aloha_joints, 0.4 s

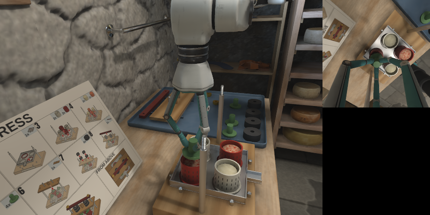R joints 93 23 -97 110 89 -83 -100, 512 24 144, 0 0 -100, -99 -12 0, 16, tips 0 -13 199, 14 8 199, -12 8 199. Torso joints 383. Base. Camera 432 450 453, 31 -85 -43, -95 -31 -6
[1.624, 0.399, -1.698, 1.926, 1.552, -1.454, -1.737, 0.09, 0.000, -0.013, 0.199, 0.014, 0.008, 0.199, -0.012, 0.008, 0.199, 0.383, 0.000, 0.000, 0.000]

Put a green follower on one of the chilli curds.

[1.608, 0.395, -1.709, 1.920, 1.533, -1.443, -1.737, 0.01, 0.000, -0.001, 0.195, -0.003, -0.002, 0.192, 0.003, -0.001, 0.193, 0.383, 0.000, 0.000, 0.000]
